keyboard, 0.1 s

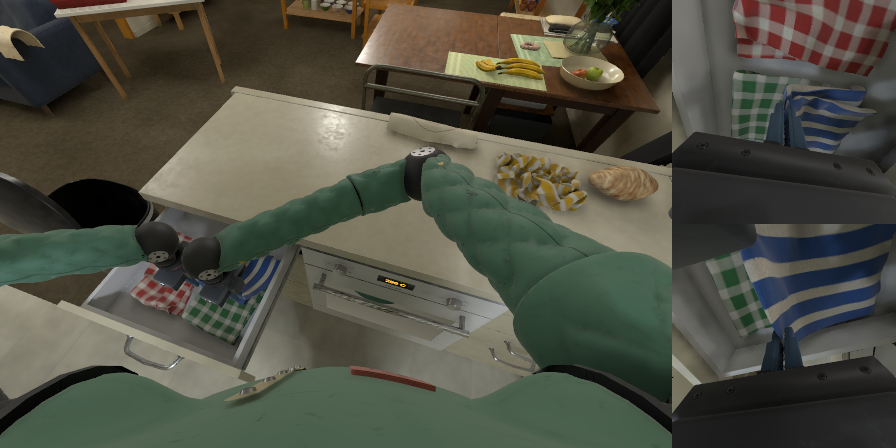R -266 712 263, 0 100 -1, 36 1 93, 4. L -385 713 304, 0 100 0, 36 0 93, 4. Base. Head 0 55. Camera 1579, 0 82 57, 100 0 0

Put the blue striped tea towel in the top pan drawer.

R> a1 f6 s5 x1 L> a2 f5 s6 x4
